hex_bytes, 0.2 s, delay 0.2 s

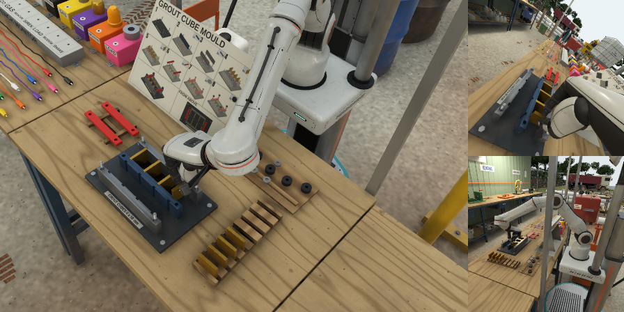R -66 912 667, -5 100 5, -68 -7 73, 0, tips 22 53 176, 23 77 178, 9 64 89, -15 61 80, -31 60 72. Base. Camera 1011, 6 77 64, 100 -7 0

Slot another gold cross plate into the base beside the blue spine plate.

7F67F7882800800800FFF800800800800800800800800800800800800800800800800800800
